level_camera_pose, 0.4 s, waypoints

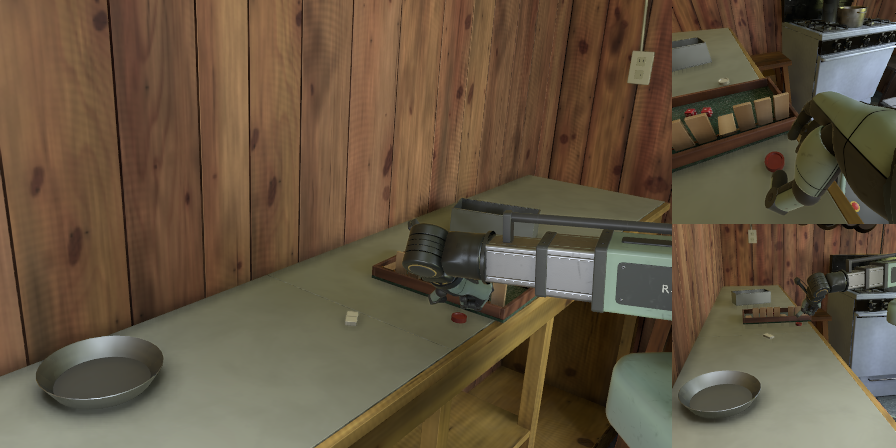R 248 526 1121, -9 83 56, 98 -2 19, 27, tips 16 17 107, 16 76 108, 6 44 74, -10 40 66. Camera 1487, 1 32 95, 100 -3 0
R562632530491583556598498519027t500500500i500500500m500500500r500500500

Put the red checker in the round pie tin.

R565640536500583556600498504027t499500500m500500499
